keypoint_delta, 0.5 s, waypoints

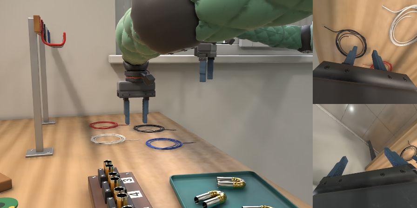R 184 91 1136, 0 100 0, -37 0 -93, 110. L -62 210 948, 0 100 0, -96 0 -29, 45. Camera 244, 0 17 99, 100 -1 0

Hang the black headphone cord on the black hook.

R500500500500500500500500500 L500526500
